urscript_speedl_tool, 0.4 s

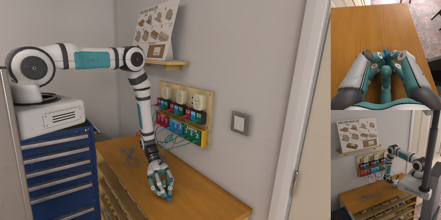R 13 580 766, 35 65 -68, -76 62 20, 16, tips 0 -18 147, 17 -5 147, 6 8 144, 12 -17 93, -8 -2 144. Camera 593, 0 26 97, 100 -2 0

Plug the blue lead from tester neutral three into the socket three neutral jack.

speedl(in_tool([0.015, -0.020, -0.020, 0.00, 0.00, 0.00]), a=5)
rq_move(234)
set_thumb([0.000, 0.000, 0.000])
set_index([0.000, 0.000, 0.000])
set_middle([0.000, 0.000, 0.000])
set_ring([0.000, 0.000, 0.000])
set_little([0.000, 0.000, 0.000])
